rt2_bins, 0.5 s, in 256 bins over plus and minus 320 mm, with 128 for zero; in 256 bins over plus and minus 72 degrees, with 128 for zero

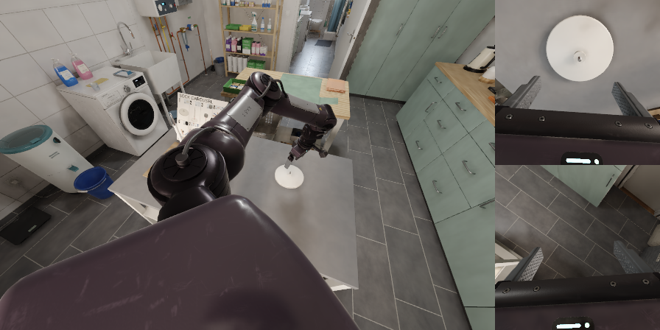R 431 -466 1224, 51 -23 -83, -12 -97 20, 110. L 535 469 997, -5 17 -98, -96 -27 0, 110. Base. Head 65 50. Camera 88 70 1615, 27 58 -77, 90 -43 0

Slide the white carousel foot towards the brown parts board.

0 128 128 128 128 128 128 0 128 128 115 127 128 128 93 128 128 128 128 128
